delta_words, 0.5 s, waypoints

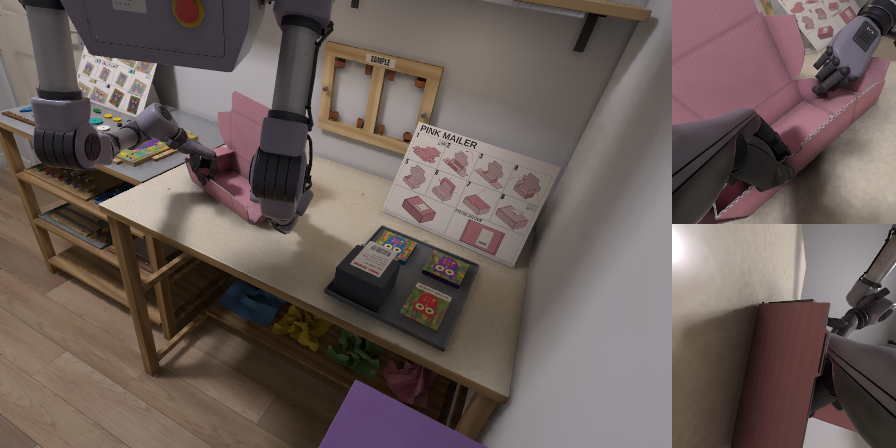R -130 642 1042, 7 52 85, -99 -3 10, 0, tips 11 39 123, 21 50 126, 5 51 125, -12 43 56, -28 40 51. L -321 623 1072, 11 99 -9, -82 3 -58, 0, tips 15 -38 125, 21 -52 125, 5 -49 125, -11 -40 61, -27 -38 56. Base. Camera 676, 7 56 82, 99 -12 0

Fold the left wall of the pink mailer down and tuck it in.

R right 8 down 5 away 4 cw 3t507532484i498477489m500486492r500500500l500500500 L right 18 near 40 ccw 3t503479491i499511495m500507496r500499496l500499497
